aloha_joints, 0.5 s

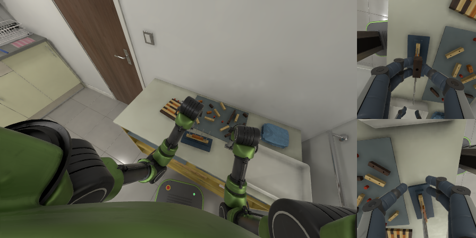R joints -4 -7 140 -12 -95 -166, 418 -219 155, 0 0 -100, -97 26 0, 34, tips 0 -26 146, 12 25 147, -12 25 147. L joints -32 13 127 -14 -104 -165, 459 14 206, -3 1 -100, 99 -16 -3, 11, tips 0 16 146, 12 -13 146, -12 -13 147. Torso joints 678. Base. Camera 101 14 801, 53 11 -84, 21 -98 0
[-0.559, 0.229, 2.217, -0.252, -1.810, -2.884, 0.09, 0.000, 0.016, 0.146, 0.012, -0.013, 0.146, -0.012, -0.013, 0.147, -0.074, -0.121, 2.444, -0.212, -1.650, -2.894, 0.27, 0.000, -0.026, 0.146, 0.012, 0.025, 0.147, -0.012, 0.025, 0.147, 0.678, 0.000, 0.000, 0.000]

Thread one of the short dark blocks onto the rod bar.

[-0.415, 0.083, 2.231, 0.018, -1.586, -2.798, 0.00, 0.000, 0.011, 0.144, 0.012, -0.009, 0.145, -0.012, -0.009, 0.146, -0.074, -0.121, 2.444, -0.212, -1.650, -2.894, 0.27, 0.000, -0.026, 0.146, 0.012, 0.026, 0.147, -0.012, 0.025, 0.147, 0.678, 0.000, 0.000, -0.001]
